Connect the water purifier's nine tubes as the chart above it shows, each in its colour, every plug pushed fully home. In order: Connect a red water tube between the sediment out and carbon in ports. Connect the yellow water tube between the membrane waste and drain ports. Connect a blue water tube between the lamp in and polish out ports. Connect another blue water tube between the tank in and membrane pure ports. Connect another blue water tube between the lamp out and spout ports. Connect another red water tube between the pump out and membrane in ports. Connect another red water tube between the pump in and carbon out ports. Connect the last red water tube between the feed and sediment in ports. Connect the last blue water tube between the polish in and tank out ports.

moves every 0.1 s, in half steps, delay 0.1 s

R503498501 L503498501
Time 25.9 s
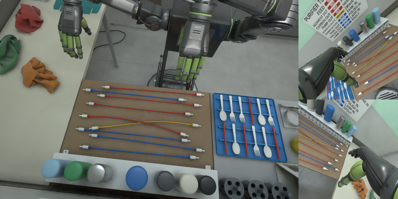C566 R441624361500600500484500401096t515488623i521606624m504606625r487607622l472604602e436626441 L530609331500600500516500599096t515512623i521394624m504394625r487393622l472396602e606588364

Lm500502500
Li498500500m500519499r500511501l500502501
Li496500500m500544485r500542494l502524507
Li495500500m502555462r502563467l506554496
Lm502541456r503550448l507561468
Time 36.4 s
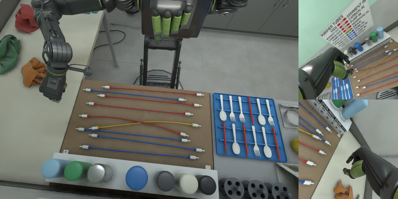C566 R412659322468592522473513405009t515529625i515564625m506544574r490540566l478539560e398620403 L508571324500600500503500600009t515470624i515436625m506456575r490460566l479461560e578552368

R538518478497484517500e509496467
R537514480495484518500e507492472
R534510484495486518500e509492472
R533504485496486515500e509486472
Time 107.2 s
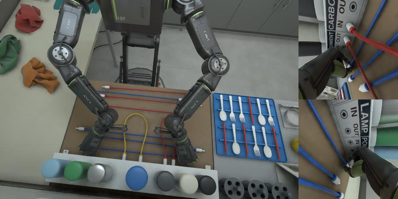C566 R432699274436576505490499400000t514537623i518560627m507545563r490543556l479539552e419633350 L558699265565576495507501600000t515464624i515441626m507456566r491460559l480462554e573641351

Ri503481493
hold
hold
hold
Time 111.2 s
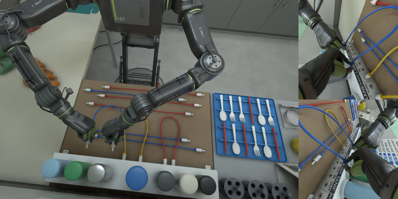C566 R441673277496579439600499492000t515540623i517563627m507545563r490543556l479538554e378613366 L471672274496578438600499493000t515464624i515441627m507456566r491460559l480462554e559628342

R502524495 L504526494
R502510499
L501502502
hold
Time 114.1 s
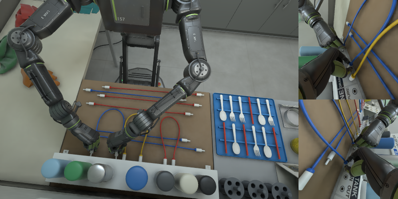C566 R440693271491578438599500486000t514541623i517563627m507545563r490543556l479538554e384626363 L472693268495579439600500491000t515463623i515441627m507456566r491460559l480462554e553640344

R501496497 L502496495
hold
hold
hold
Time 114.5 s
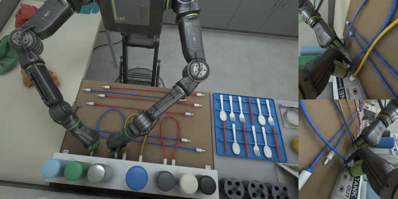C566 R440693270491578438599500486000t514541622i518564627m507545563r490543556l479538554e385627362 L471693268494579439600500491000t515463623i515441627m507456566r491460559l480462554e551640343

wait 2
R497496493498494501500 L507496492500506500500
R494496487498486501500 L510496484500514500500
R492498484500486500500 L510496480498516501500
R493498481500486500500 L508496479498514501500
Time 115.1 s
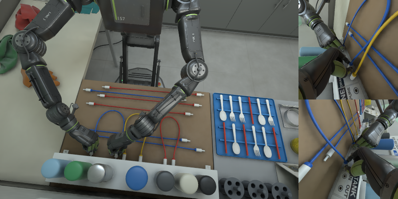C566 R439692269495578437600500492000t515541622i518564627m507545563r490543556l479538554e385630363 L472693266490580440599500483000t515463623i515440627m507456566r491460559l480462554e550641344

R494496478498486501500 L509494476497512499500
R493494477498488501500 L510494473497510499500
R495496476 L508496470497506499500
R496496478 L506496471
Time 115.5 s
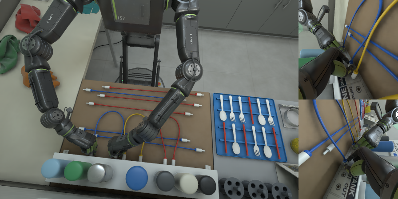C566 R438692267501578437600500503000t518543622i518566627m507545563r490543556l479538554e390635361 L472693264484580442596500474000t521460622i515438627m507456566r491460559l480462554e545642343

R497498479 L506496475
L505498482
R497496488497502499500
hold
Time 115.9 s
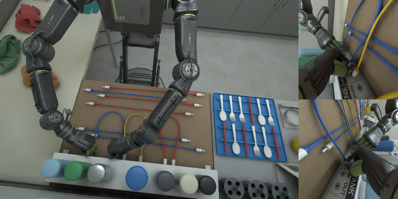C566 R438692265502578437600500503000t520544622i518566628m507545563r490543556l479538554e392636360 L472693263484580442596500473000t523459622i515438627m507456566r491460559l480462554e542641343

hold
R498498496498502501500t499513495i501482495 L505498496498498501500t497483493i504522493l500500501
R500498504t499504499i500494499 L504498505498500501500t498494498i501508498l500500501
R501498506t500499500i500501500 L503498505t500501500i500499500l500500499
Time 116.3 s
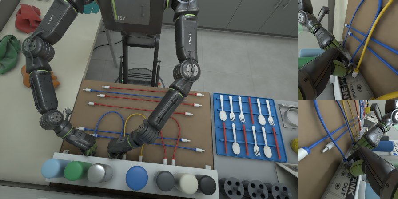C566 R438692266502578437600500503000t519544622i518566628m507545563r490543556l479538554e391636361 L472693263483580442596500473000t522459622i515438627m507456566r491460559l479462554e542642343

R500494504500500500500t500497500i500503500 L502494504500500500500t500503500i499497500l500500499
R503482505t500495500i500504499 L503474505t500505500i499496499e510482493
R502466508e489474501 L508452512500498500500t497509501i500496498m500500502r500500503l500500502
R501452517500506500500t499496500i499501499m500499502r500499502l500500501 L530442521500494500500t495507501i500499498m500499504r500500504l500499504
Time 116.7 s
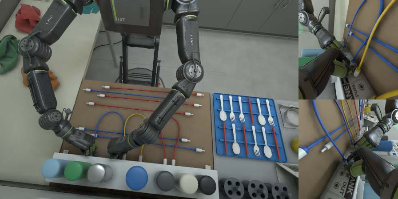C566 R438690266502578437600500503003t519540622i518570627m507545563r490543556l479538554e389635361 L472689263483579442596500473004t522464622i515434627m507456566r491460559l479462553e545640343

R502448523498512501500t498494501i498497499m500499506r500498504l500500502 L550442527500488500500t494505501i500501499m500500504r500501503
R502464523499524503500t497493502i498495499m500498507r500499503l501500502 L554462525500476500500t496502501i500503500m499499504r500500502l500500502
R503480516500534500500t497494502i498495499m499499507r500499506l501501503 L544482519500468500500m499500502r500500502l500500502
R503490512500534500500i499496499m499500506 L535494512500466500500t499500501m500500502
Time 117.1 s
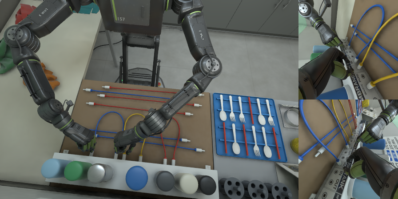C566 R438682270492577437599501489008t517533623i516568626m507543569r490541559l479537556e382624363 L482680268492579439599499486010t516470624i515434626m506456571r491460563l479462557e561633344

R502494510500528500500t499498501m500501503r500500504l500501502e516432486 L528496509500472500500t499500500m500500502r500500502e516490501
R502496510501522497500m500500502r500500502e516448488 L524498509502476499500m500500502l500499501e518490505
R503498512501520497500m500500501r500500502l500501501e510478493 L522498509500478500500m500500502r499500502e514488502
R502498514502522499500e496514502 L522498509500478500500
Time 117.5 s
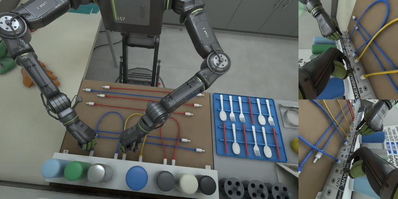C566 R438681271481577440595500470009t516530625i515565625m506543573r490541564l479538559e384610361 L488680269505579439600499507010t515470624i515435626m506456573r491460565l478461559e568630345

R501492513500534500500r500500502e491536504 L536494510500468500500
R500494513498544501500 L552498511500456500500
R501492515498548501500 L562500510499450498500
R501492515498550501500 L567498506497450499500
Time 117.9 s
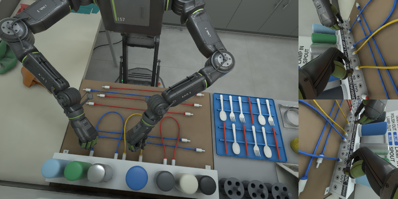C566 R437680274465578447584501446009t516530625i515565625m506543574r490541566l478539560e383616362 L498679271521579442594499533010t515470624i515435626m506456574r490460566l478461559e572631348

R501496515497550499500 L571502504497450499500
R497498517498550501500 L574504503499450498500
R495500518498548501500e536510479 L574504503499450498500e508506507
R495500518498548501500e540506477 L576506502499450498500e507504506
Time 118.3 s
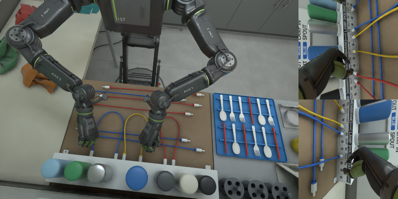C566 R436680278448577463558500419009t516530625i515565625m506543574r490541566l478539560e387622360 L515680272542578453575499566010t515470624i515435626m506456574r490460566l478461559e577634351

R495504518498550501500e544510477 L578508501499450498500e504506505
R495506518501550502500 L579510498499450498500
R494506516501548502500 L580510496497450499500
R492510517498548501500 L582514495499450498500
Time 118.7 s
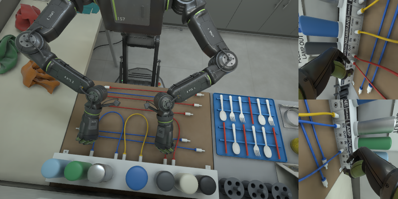C566 R434681282439577481529500404009t516530625i515565625m506543574r490541566l478539560e395623356 L530682273555577469549500587010t515470624i515435626m506456574r490460566l478461559e578636352

R492516517498544501500 L590516493499454498500
R492522517500540500500 L599522494499460498500
R492526517501526502500 L597524499499474498500e526500517
R495526513 L582524501499490498500
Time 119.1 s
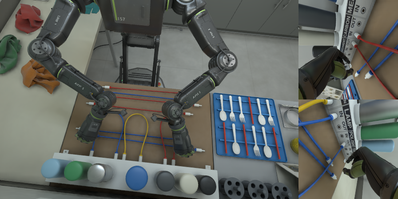C566 R432686286436577504493500400009t516530625i515565625m506543574r490541566l478539560e404628353 L554687272563577491514500599010t515470624i515435626m506456574r490460566l478461559e580638354

R495524509500502500500 L557520504
R496520506e504506500 L536516505
R497510504 L517508503500500500500
hold
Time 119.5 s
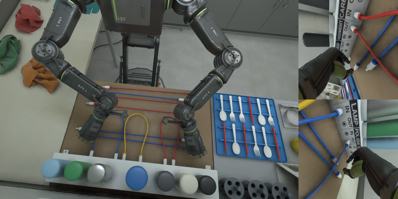C566 R432691288436576506491500400009t516530625i515565625m506543574r490541566l478539560e405631353 L565692273564577492512500599010t515470624i515435626m506456574r490460566l478461559e586638358

R498498501
hold
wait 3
R496498502 L496496502
hold
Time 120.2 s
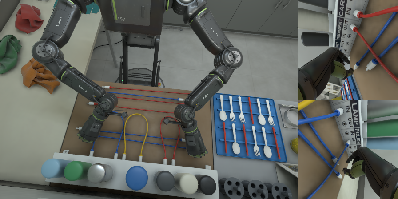C566 R432691288436576506491500400009t516530625i515565625m506543574r490541566l478539560e406631353 L566692273564577492512500599010t515470624i515435626m506456574r490460566l478461559e586638359

L496496502
R497498504
hold
R499504503 L499500503
R498512501500504500500 L501508502500498500500
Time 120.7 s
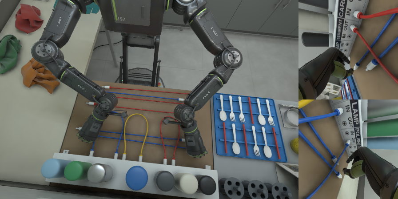C566 R432691288436577506491500400009t516530625i515565625m506543574r490541566l478539560e405631353 L565692273564577492512500599010t515470624i515435626m506456574r490460566l478461559e586638358

R498518501500506500500 L502514504
R499518503500506500500 L502512504
R499516503500504500500 L502508504499498498500
R499520503
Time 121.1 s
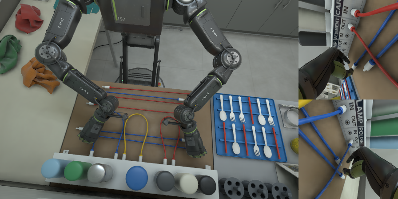C566 R432695288436576508487500401009t516530625i515565625m506543574r490541566l478539560e408633353 L566695273564577493511500599010t515470624i515435626m506456574r490460566l478461559e586639359

R507518501 L499498503500500500500
R523508498499500498500
R536500496 L499500503
R540498497 L499510503
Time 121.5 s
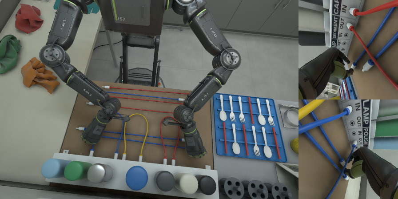C566 R434699287436577509486500401009t516530625i515565625m506543574r490541566l478539560e411636352 L566695273564577493511500599010t515470624i515435626m506456574r490460566l478461559e585640359

R532500498i500499500 L499516503
R520504500 L498516501
R510506502 L496512502
hold
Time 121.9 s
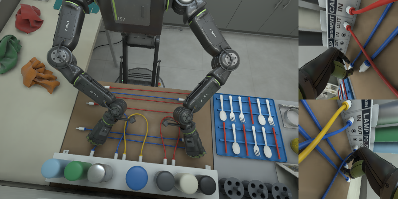C566 R440699286437577509486500401009t516530625i515565625m506543574r490541566l478539560e417637352 L566698273564577493510500599010t515470624i515435626m506456574r490460566l478461559e584641359

hold
hold
Rt501505500i501495500 L501502502t500496501i501506500
R504504503t501506500
